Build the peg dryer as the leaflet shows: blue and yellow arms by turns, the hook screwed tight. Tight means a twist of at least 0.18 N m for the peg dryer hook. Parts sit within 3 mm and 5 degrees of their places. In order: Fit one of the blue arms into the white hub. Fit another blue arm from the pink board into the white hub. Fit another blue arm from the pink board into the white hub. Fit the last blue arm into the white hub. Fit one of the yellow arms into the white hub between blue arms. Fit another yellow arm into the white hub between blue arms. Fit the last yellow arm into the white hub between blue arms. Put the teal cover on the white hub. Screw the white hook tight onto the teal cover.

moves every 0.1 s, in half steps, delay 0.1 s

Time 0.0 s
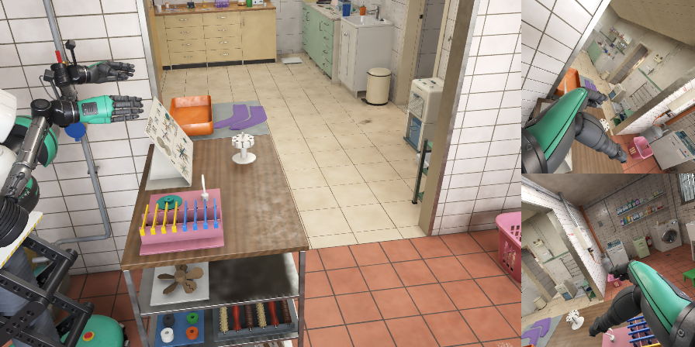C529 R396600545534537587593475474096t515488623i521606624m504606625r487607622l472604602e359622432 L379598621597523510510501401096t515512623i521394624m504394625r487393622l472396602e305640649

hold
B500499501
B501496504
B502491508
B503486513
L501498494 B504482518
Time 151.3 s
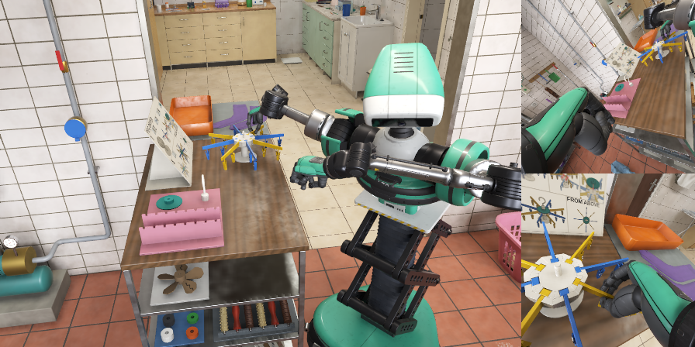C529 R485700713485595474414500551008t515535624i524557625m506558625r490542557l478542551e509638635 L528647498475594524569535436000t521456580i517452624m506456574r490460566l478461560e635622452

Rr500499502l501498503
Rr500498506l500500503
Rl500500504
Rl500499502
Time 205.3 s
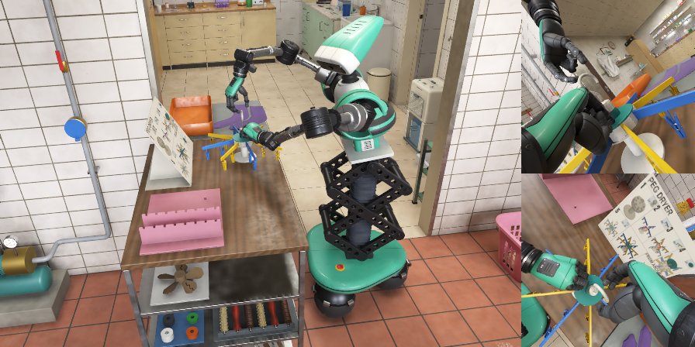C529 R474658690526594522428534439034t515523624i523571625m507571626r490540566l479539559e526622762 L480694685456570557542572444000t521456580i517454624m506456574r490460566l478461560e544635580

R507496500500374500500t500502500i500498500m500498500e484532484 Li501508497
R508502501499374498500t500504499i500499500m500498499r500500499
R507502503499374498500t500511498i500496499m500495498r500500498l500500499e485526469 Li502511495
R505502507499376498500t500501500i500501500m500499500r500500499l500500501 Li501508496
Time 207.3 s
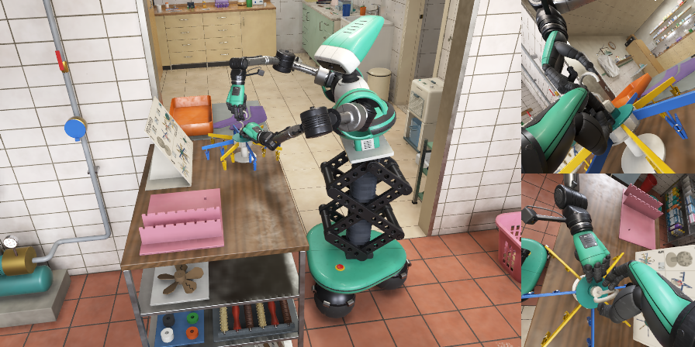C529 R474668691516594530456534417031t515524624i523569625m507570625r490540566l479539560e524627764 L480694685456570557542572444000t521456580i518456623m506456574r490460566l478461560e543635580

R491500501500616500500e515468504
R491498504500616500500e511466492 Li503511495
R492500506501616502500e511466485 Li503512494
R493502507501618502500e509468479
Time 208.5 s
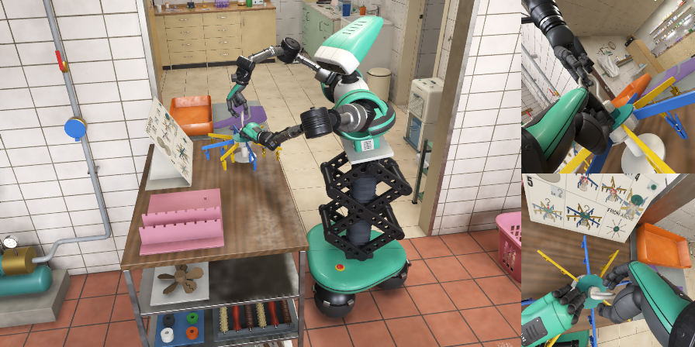C529 R473665691534594494407534516034t515522624i523571625m506572625r490540566l479539560e528618760 L480694685456570557542572444000t521456580i520455623m506456574r490460566l478461560e544635580

R504468492499374498500e495518513 Li499509496
R507474495497374500500 Li500509495
R508482497497374500500
R509492499499376498500 Li499508496
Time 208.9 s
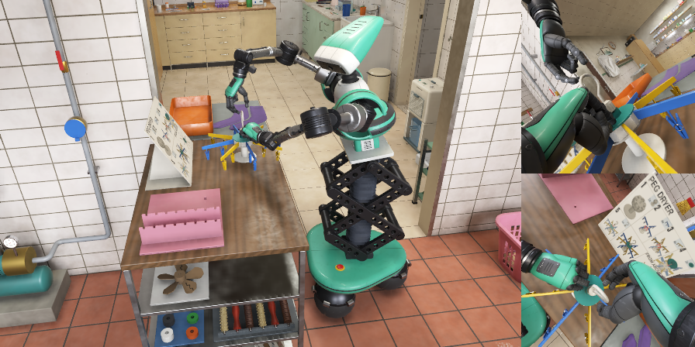C529 R474659690526594522428534439034t515522624i523571625m506572625r490540566l479539560e526623762 L480694685456570557542572445000t521456580i520456623m506456574r490460566l478461560e544635580

R508496501499376498500t500502500i500498500m500497500e482526478 Li500510495
R507500503500376500500t500505499i500497499m500498499 Li500509496
R508500504500374500500t500502500i500498500m500498500 Li503511495
R506504505499374498500t500505499i500497499m500498499e486520463
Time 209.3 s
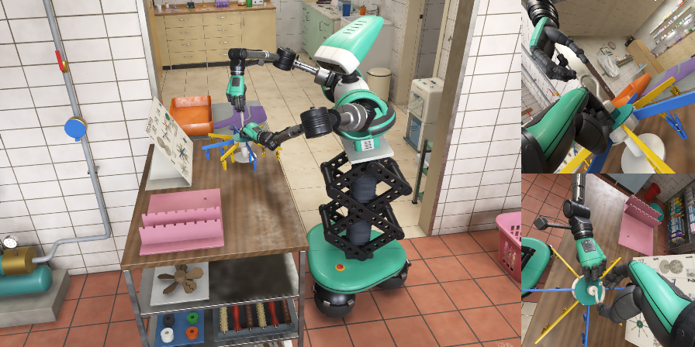C529 R475658691499594534500534406029t515525624i523569625m506570625r490540566l479539560e522628757 L480694685456570557542572444000t521456580i518455623m506456574r490460566l478461560e543635580

R505506507499376498500t501510498i500495499m500495499r500500497l500500498e488510459
R500514507499382498500t500499500i500501500m500500501r500501500l501500500e489514461
R500522507500392500500m500501501r500500501l500500501e495506472
R499534506502424499500l500500501e500500486
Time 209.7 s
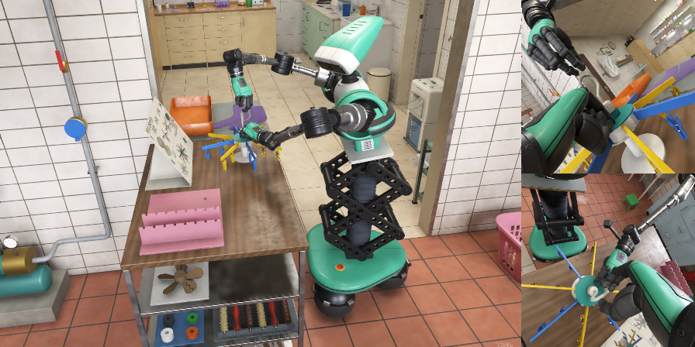C529 R475660692474594522571534438023t516530623i523567625m506568625r490540565l479539559e520631751 L480694685456570557542572444000t521456580i518456623m506456574r490460566l478461560e544635580

R500538503502462499500
R500538500502508499500
R498528497500544500500
R497514495500578500500e504500529
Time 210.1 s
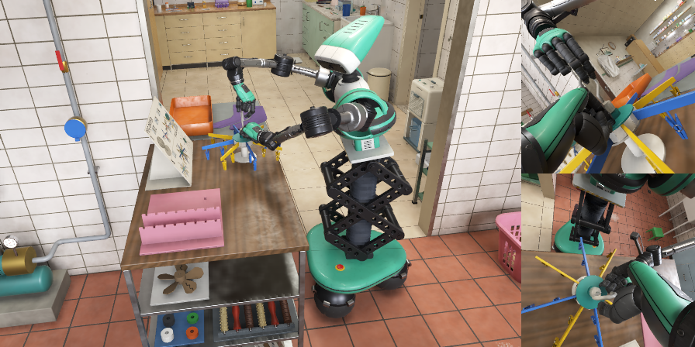C529 R475667692471594518580534451029t515525624i523569625m506569625r490540566l479539560e520632752 L480694685456570557542572444000t521456580i518456623m506456574r490460566l478461560e543634580

R497506492500602500500e506490533
R497500492501614502500e507496537 Li502509496
R494500492501616502500t501500501e510496537
R493500493500616503500e513484535 Li502509496
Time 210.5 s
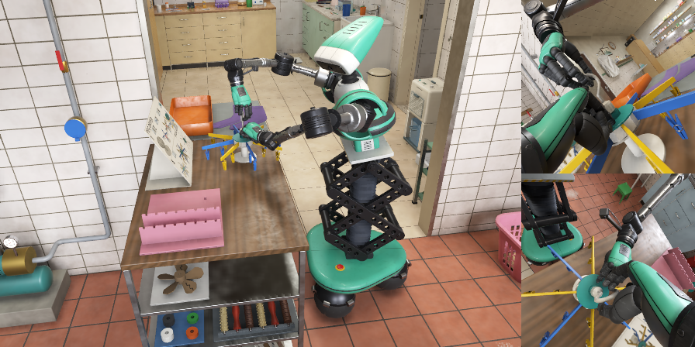C529 R475668691489594533530535411030t514524624i523569625m506569625r490540566l479539560e521632758 L480694685456570557542572444000t521456580i518456623m506456574r490460566l478461560e544635580

R492500496498616501500m500501500e514476534 Li501507496
R492500499498616501500e517472527
R490502500500616500500
R488500501501616502500 Li502509496
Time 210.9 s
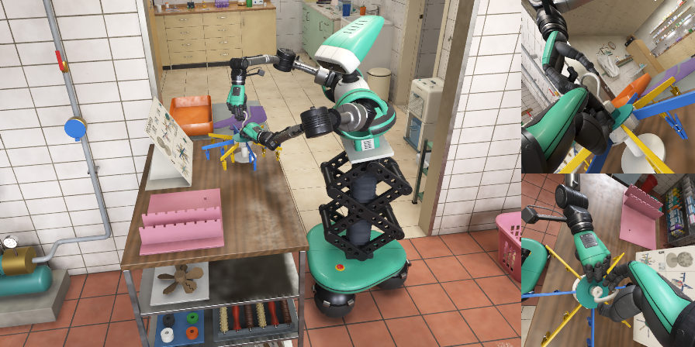C529 R475668690516594530456534417031t515524625i523569625m506570625r490540566l479539560e525626764 L480694685456570557542572444000t521456580i518455623m506456574r490460566l478461560e544635580

R490500503501618502500t500501499e518460502 Li501509497
R491500504501618502500e515460490
R492500506501616502500e514460482 Li503511495
R490500507501616502500 Li501508496
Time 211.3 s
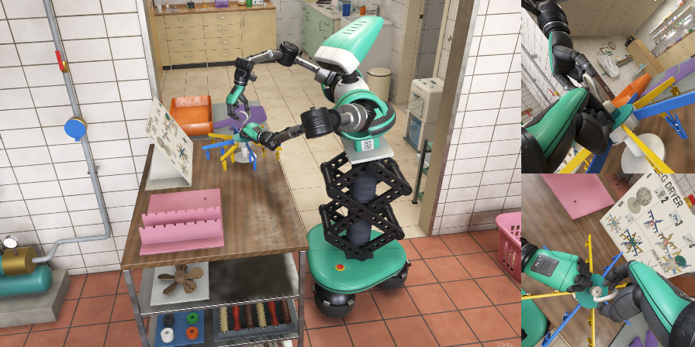C529 R474668690533594509410534475030t515525624i523569625m506569625r490540566l479539560e528619762 L480694685456570557542572444000t521456580i518455624m506456574r490460566l478461560e544635580

R493500507501616502500
R494500509501616502500e506476467
R497500510501610502500e507476465 Li502510496
R499500506500572500500
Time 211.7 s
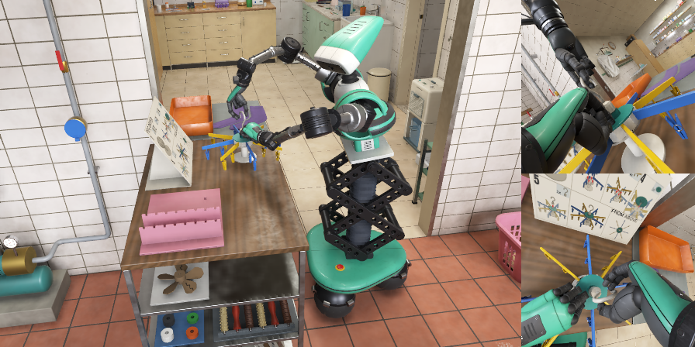C529 R473668691529594482419534548031t515524624i523569625m506569625r490540566l479539560e529614756 L480694685456570557542572444000t521456580i518455623m506456574r490460566l478461560e544635580

hold
R498500501502504499500t501505499i500498500m500497499r500500499l500500499 Li502508496
Rt501509498i500496499m500495498r500500497l501500497
R497500500500500500500t501510498 Li501507496
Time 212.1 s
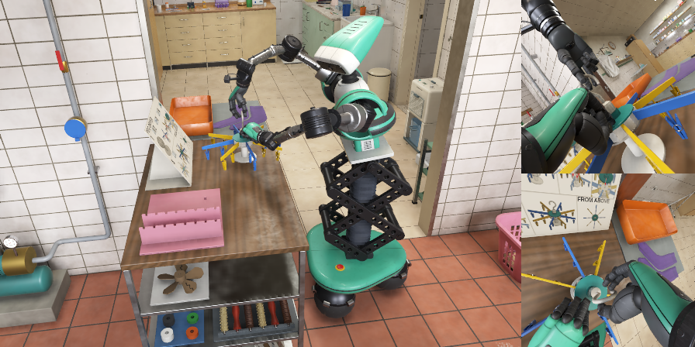C529 R473668691525594477431534565029t515525624i523569625m506569625r490540566l479539559e529613755 L480694685456570557542572444000t521456580i520456623m506456574r490460566l478461560e544635580

R498498497499478498500t501507499 L504514502i497506497
R499492496499436498500t501501500i500502501m500502501r500500501l500500501 L502514503i498509496
R498484494499400498500t500495501i500505501m500505502e499512530 L500516503i500508496
R500474493499382498500t500492501i500505501m500506502r500500502l500500502e501514532 L498518504
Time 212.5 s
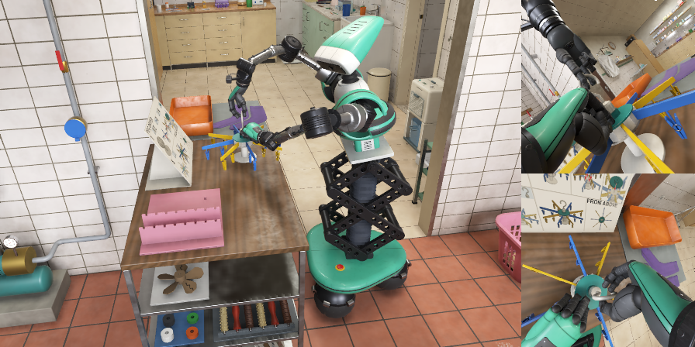C529 R473667691530594484417534543022t515530623i523567625m506566624r490540564l479539558e529615758 L480694685456570557542572444000t521456580i518455623m506456574r490460566l478461560e543635580

R501468492499378498500l500500502e497518527
R504468492497376500500e492522520
R504470495497376500500e490526514
R505480497499374498500e487528502
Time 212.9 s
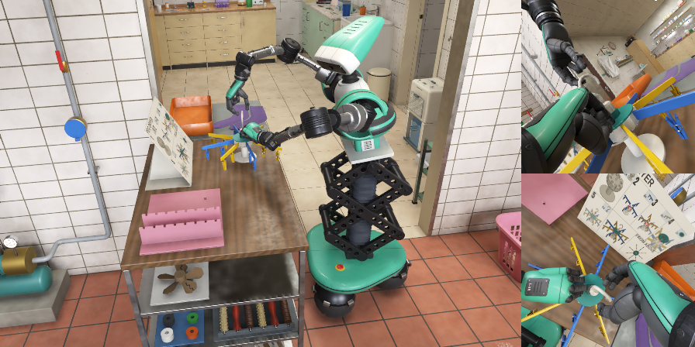C529 R474661690532594513413534465034t515523624i523571625m506571626r490540566l479539560e527619762 L480694686456569557542572445000t521456580i518455623m506456574r490460566l478461560e543635580

R506486498500374500500
R507496500498376501500 Li501508496
R507502503499376498500t500502500i500499500m500498500 Li502509496
R503502505499374498500t500509498i500496499m500495498r500501499l500500498e482524468
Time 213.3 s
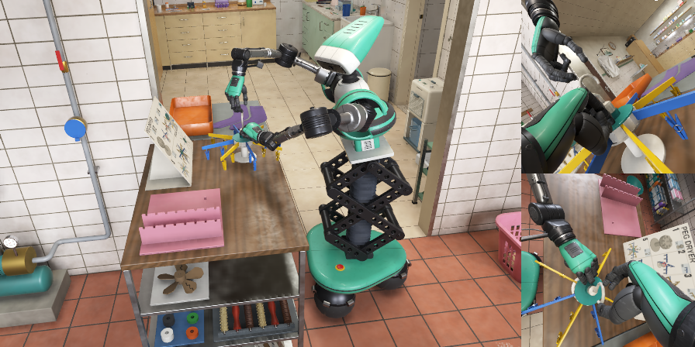C529 R475658690510594532470534411034t515522624i523571625m506571626r490540566l479539560e524626760 L480694686456569557542572445000t521456580i518455623m506456574r490460566l478461560e543635581

R503502505499374498500t500503500i500499500m500498499r500501500l500500499
R503504508499376498500t501509498i500495499m500495498r500501498l500500498 Li502509496
R501510509500378497500t500496501i500501500m500502501r500500501l500500501e489518461
R499520508502384499500i500501500e492514464
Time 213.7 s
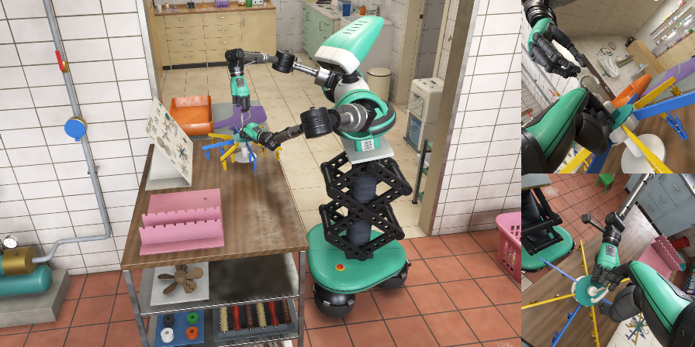C529 R475659692482594529549534420023t515529623i524567625m506567624r491541565l479539558e521630753 L480694686456569557542572445000t521456580i518456623m506456574r490460566l478461560e543635580

R499528506500406500500e495512479
R498536504500442500500
R497538502500486500500 Li502510495
R497538500502526499500
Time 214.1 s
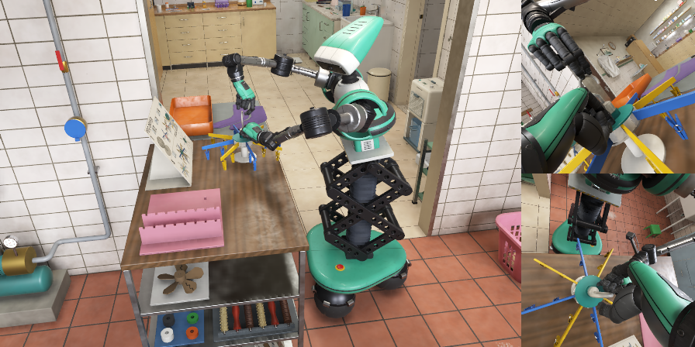C529 R475664692469594515584534458030t515524624i524569625m506570625r491540566l478539560e520633751 L480694686456569557542572445000t521456580i518456623m506456574r490460566l478461560e543635581

R497522495502562499500
R497510495500590500500e503500532
R495502493500608500500e510488537
R494500495500614500500
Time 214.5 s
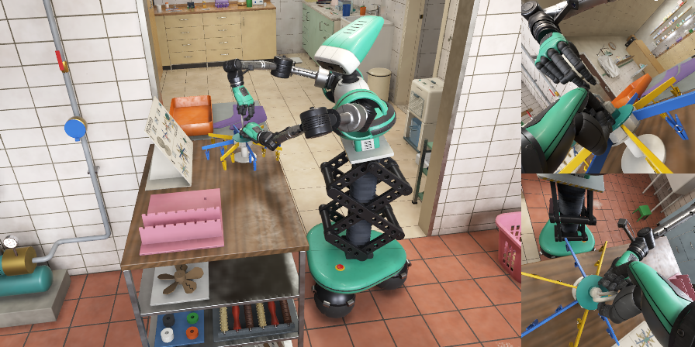C529 R475668691480594528556534424031t514524624i524569625m506570625r491540566l479539560e520633756 L480694686456569557542572445000t521456580i518456623m506456574r490460566l478461560e543635580

R492500496500614500500
R492502496500612503500t502501500e514482537
R490500497500614503500e517472530
R489500498500614503500e516470523
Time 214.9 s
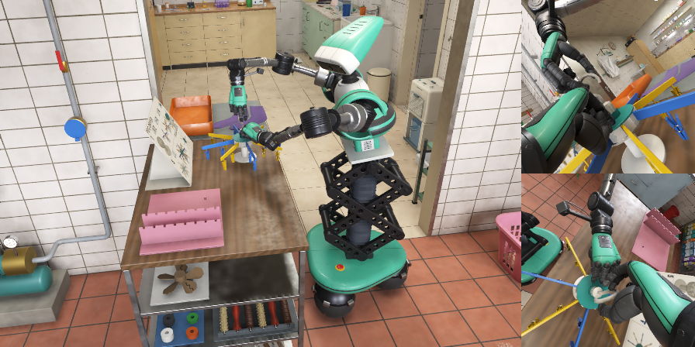C529 R475668691505594534486535407031t514523624i524569625m506570625r491540566l479539560e523630762 L480694686456569557542572445000t521456580i518456623m506456574r490460566l478461560e543635580

R488500501500606500500t501504500m500499500e516470516
R491502501500594500500t501508499i500498500m500496499r499500498l500500498e512474506
R492500503500580500500t501510498i500496499m500495498r500500497l501500497e511474502
R492502503501570502500t501504499i500499500m500498499
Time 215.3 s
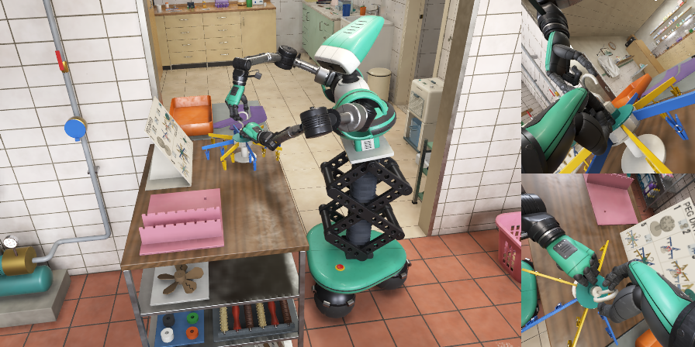C529 R474668690526594522429534439027t515527624i524568625m506568625r490540565l478539559e526624764 L480694686456569557542572445000t521456580i518456623m506456574r490460566l478461560e543635581

R491500501501560502500t501502500i500499500m500499500r500500497l501501497
R491500501501554502500r500500497
R492500503500550500500
R493500505500546500500r500501499
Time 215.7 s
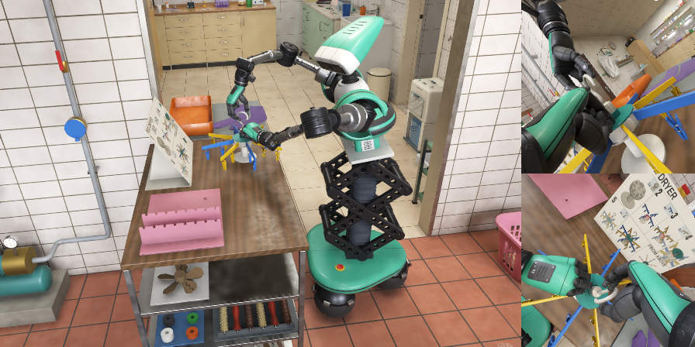C529 R474668690532594510410534472027t511525624i523567625m508568625r490540561l479540555e527621763 L480694686456569557542572445000t521456580i518456623m506456574r490460566l478461560e543635581

R493502505502534499500e503488490
Rt506503500r500500501l500500501e504488492 Li502510495
Ri500501500r500500502
Rl500499502
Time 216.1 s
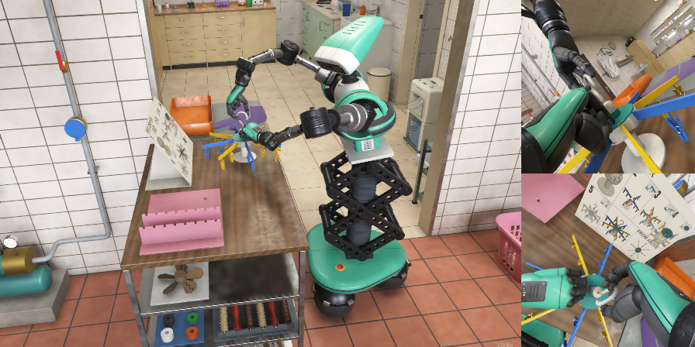C529 R474668690534594503407534489028t508524624i523567625m508568625r491541561l479540555e527619762 L480694686456569557542572445000t521456580i518455623m506456574r490460566l478461560e543635581

Rt507503500r499500502 Li502510496
Rm498499500
Rl500500501 Li502510495
Rr500500501 Li502511495
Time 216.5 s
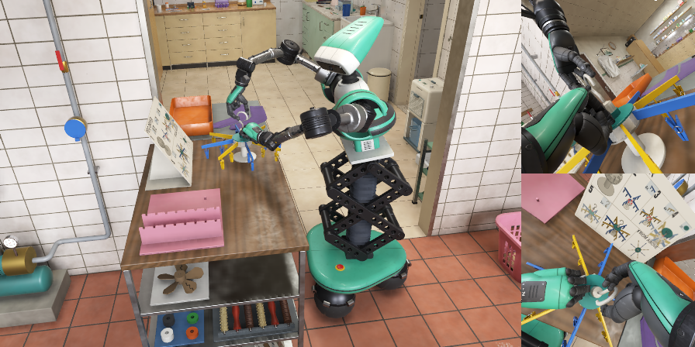C529 R474668690534594504407534489029t508524624i524568625m508568625r490540564l479539557e527619762 L480694686456569557542572445000t521456580i518454624m506456574r490460566l478461560e543635581

R497500502500504500500l500500501 Li503512494
R497500502500498500500t507503500m499499500 Li502511495
R497500502500476500500t507501500i500501500m499500500r500500501
R498500501502450499500t507500500i500502500m499502500l501500501
R500490500502434499500t506494500i500507500m499507500r500500502 L501514502
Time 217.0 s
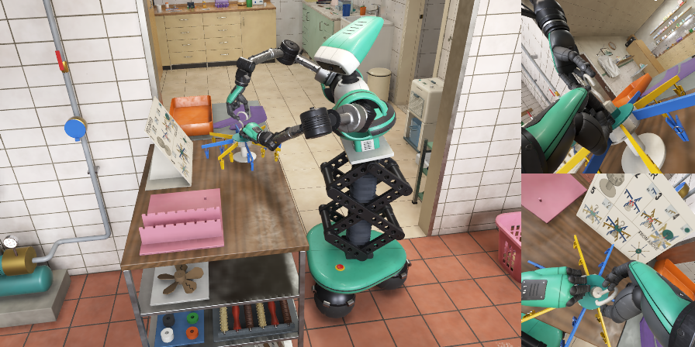C529 R474668690533594507408534479029t510524624i524568625m507567625r490540565l478539558e527621763 L480694686456569557542572445000t521456580i518454624m506456574r490460566l478461560e543635581

R502476499500432500500t504498500i500503500m499504500l500500501 L501510502
R502456499499438498500t501493500i500507500m499508500r500500501l500500501e499498496 L503502500498500497500
R502444499499448498500t500493500i500507500m500507500 L507492495497500495500
R503448500498470501500 L516476484494500495500
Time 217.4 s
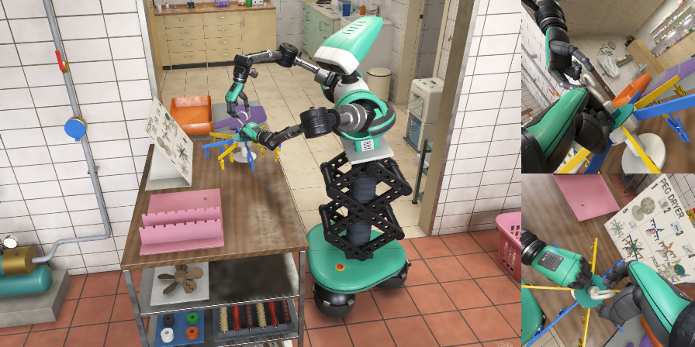C529 R474662691527594521427534441040t515519624i524574625m506575625r490540566l478539559e526622763 L480693686457570556543571444000t521456580i518457623m506456574r490460566l478461560e544634580

R505466504498488501500t500498500i500501500m500501500 L525462470490500493500
R508468519498498504500t500497500i500503500m500503500 L533450454486500490500i499498501
R514464537495498506500m500502500 L542448443482500486500i498493503
R521464561490498510500t500495500i500505500m500505500 L551446437480500482500i498492504
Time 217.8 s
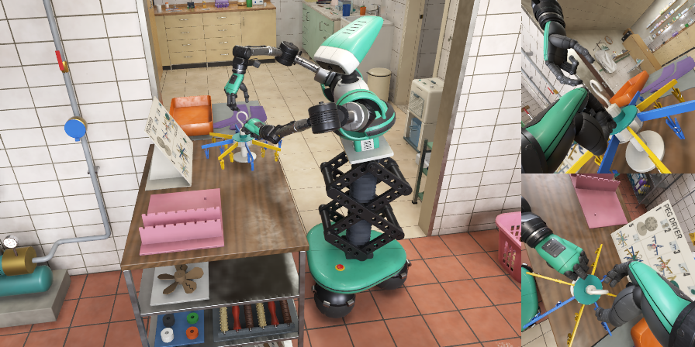C529 R474654693523595523432532434050t515514624i524579625m506579625r490540566l479539560e528620766 L485686678461577550547564439000t521456580i519462621m506456574r490460566l478461560e557626574

R529468578488496511500t500498500i500502500m500502500 L555446436477500482500i499492503
R532470590485496513500t500494500i500506500m500506500e555508601 L550452439478500484500i499495502
R534474596483496514500t500498500i500502500m500502500 L542458448481500484500
R534476599483496514500t500493500i500507500m500507500 L531470461486502488500i500500501
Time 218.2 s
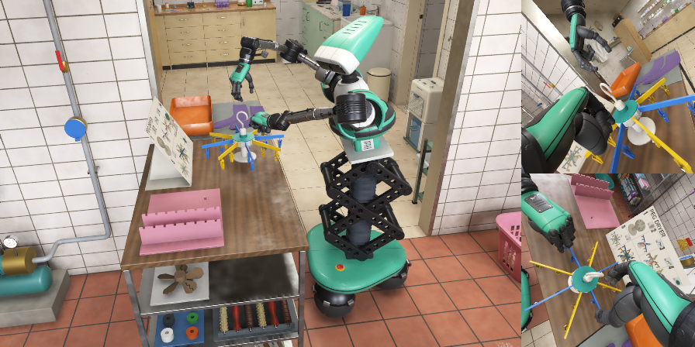C529 R480648709513598514431519430060t515509624i524585625m506584625r490540566l479539560e539622786 L496677665470587539553549431000t521456580i517453624m506456574r490460566l478461560e576617570

R534478596485494513500t500498500i500501500m500502500 L520480473490502493500i500500501
R530480587487494512500t500493500i500506500m500507500 L510492486
R525482573487496509500t500498500i500501500m500501500
R517486554490498507500t500494500i500506500m500506500 L499500498499500498500
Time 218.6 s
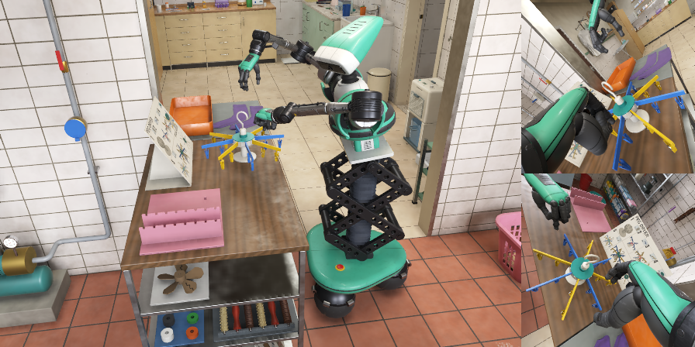C529 R486644727502600504433504426070t515504624i524589625m506590625r490540566l479539560e552630802 L500673660474590534554543428000t521456580i517452624m506456574r490460566l478461560e582617569

R511492536495498503500
R507498517
hold
hold
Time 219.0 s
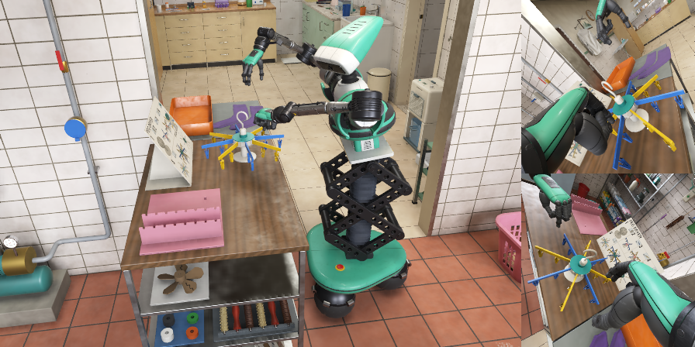C529 R488642733500600500433500425079t515500624i524594625m506594625r490540566l479539560e556632805 L500673660474591534555542428000t521456580i517452624m506456574r490460566l478461560e582617569

hold
hold
hold
hold
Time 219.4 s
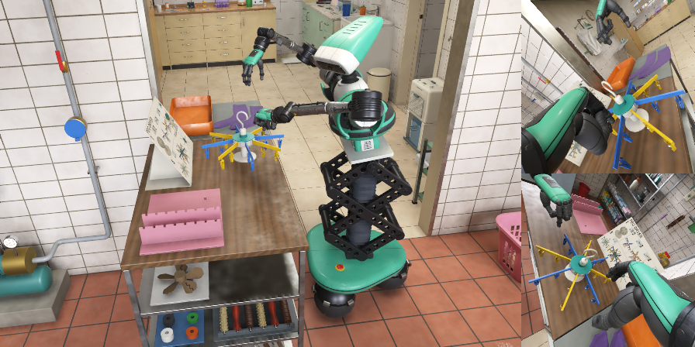C529 R488642733500600500433500425079t515500624i524594625m506594625r490540566l479539560e555632805 L500673660474591534555542428000t521456580i517452624m506456574r490460566l478461560e581617569

hold
hold
hold
hold
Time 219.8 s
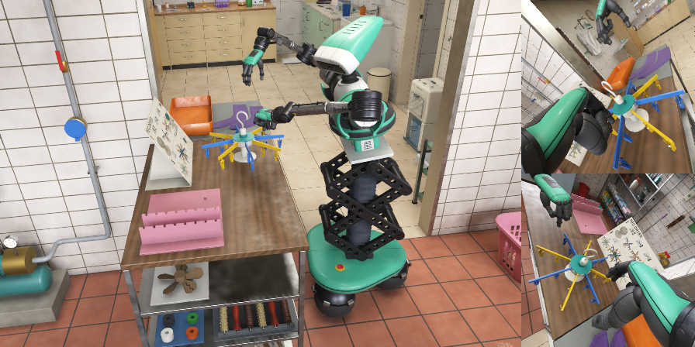C529 R488642733500600500433500425079t515500624i524594625m506594625r490540566l479539560e555632805 L500673660474591534555542428000t521456580i517452624m506456574r490460566l478461560e581617569

done
